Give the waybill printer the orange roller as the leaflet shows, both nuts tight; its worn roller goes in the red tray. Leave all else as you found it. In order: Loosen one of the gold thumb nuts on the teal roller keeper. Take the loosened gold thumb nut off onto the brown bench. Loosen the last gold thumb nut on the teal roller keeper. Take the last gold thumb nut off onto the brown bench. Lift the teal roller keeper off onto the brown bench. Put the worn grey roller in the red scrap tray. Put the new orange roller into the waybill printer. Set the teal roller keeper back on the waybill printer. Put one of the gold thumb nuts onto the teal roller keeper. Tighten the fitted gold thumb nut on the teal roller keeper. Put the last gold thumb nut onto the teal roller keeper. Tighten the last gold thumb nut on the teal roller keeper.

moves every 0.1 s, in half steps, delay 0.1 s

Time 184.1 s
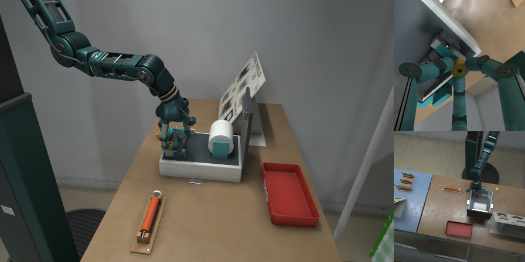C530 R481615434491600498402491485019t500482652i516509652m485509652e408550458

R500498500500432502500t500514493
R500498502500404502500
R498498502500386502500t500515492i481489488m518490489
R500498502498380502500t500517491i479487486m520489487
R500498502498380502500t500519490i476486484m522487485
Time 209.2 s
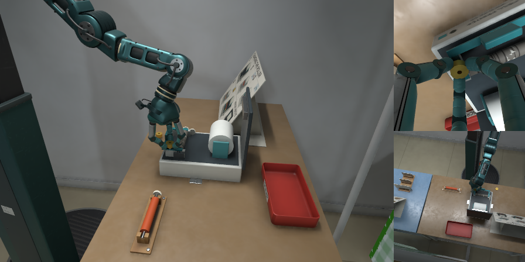C530 R481615434511599508580486558020t500482652i516509652m484509652e429535456

R500500500496380501500i490493494
R500500500496380501500i490493494
R500500500496380499500i490492494
R500500500496380498500i490493494
R500500502499380496500i490493495
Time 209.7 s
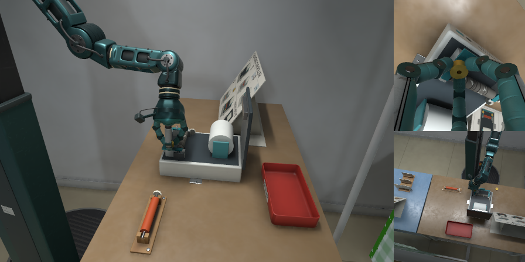C530 R481615434497599511489489599020t500481652i515509652m484509652e419544461

R500500502501384496500i490493495
R500500500501400496500i491493495m509494495
R500500500501424496500i491493495m509494495
R500500500501456496500i491493495m509494495
Ri491493495m509494495
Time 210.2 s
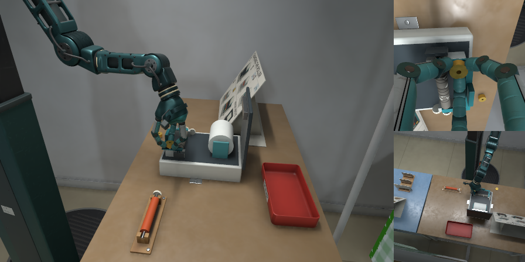C530 R481615434491600504419490557019t500481652i515509652m484509651e409550461

Ri491493495m509494495
Ri491492495m509494495
Rt500507497i493494496m507495496
R500500500502504498500t500502499i498498499m502498499
R500500500502512498500t500499500i501500500m499500500
R500498500500536500500t500499500i501501500
R500498500500562500500t500498500i502501500m499501500
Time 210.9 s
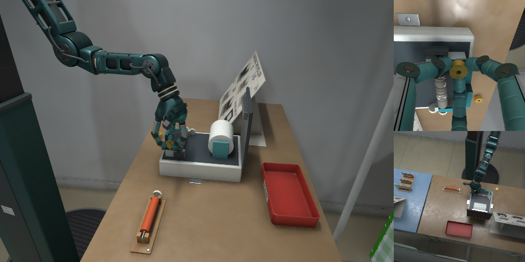C530 R481615434492600505418490557021t500480652i516509652m484510652e409550461

R502498500502590498500t500498500i503501500m498501500
R500498500502608498500t500497499i503502500m498501499
R500498500502616500500
R500498498502618500500t500499500i503502500m498501500
R502498500502620500500m498501501
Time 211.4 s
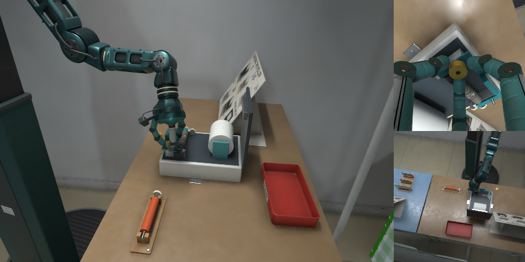C530 R481615434498599511482489598028t500476652i519511652m481511651e415547462

R500498500502620500500
R500498500502618498500
R498500500502618496500t500499500i501501500
R500500502502618496500
R500498502502618498500m499501500
